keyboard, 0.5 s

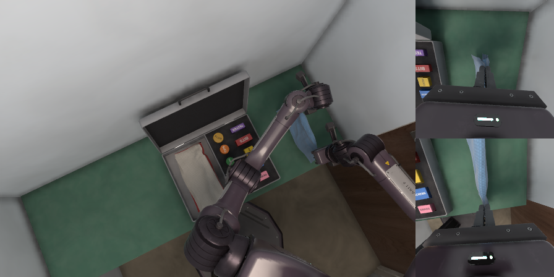R 407 1163 163, -7 98 17, 93 0 37, 2. L 336 1163 339, -6 99 16, 93 0 37, 2. Base. Camera 2110, 0 98 18, 100 0 0

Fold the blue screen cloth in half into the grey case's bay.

R> a13 r40 s6 x1 L> a14 r40 s7
